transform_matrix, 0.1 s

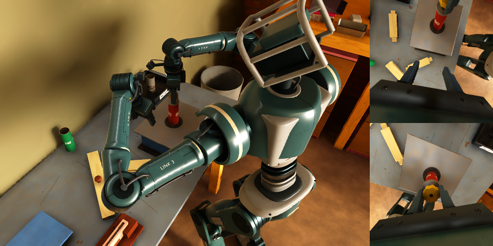R 380 156 244, -1 1 -100, 84 -54 -1, 37. L 302 329 281, 15 -31 -94, -90 -43 0, 60. Base. Camera -364 644 991, 57 -42 -71, -58 -82 2
right matrix: 0.539 0.842 -0.007 0.380 0.842 -0.539 0.008 0.156 0.003 -0.010 -1.000 0.244; gripper: 0.037
left matrix: 0.403 -0.903 0.149 0.302 -0.847 -0.430 -0.313 0.329 0.347 0.000 -0.938 0.281; gripper: 0.060
base: 0.000 0.000 0.000

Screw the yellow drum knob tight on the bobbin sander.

right matrix: 0.835 0.550 -0.003 0.380 0.550 -0.835 0.010 0.156 0.003 -0.010 -1.000 0.243; gripper: 0.001
left matrix: 0.403 -0.903 0.149 0.302 -0.847 -0.430 -0.313 0.328 0.347 0.000 -0.938 0.281
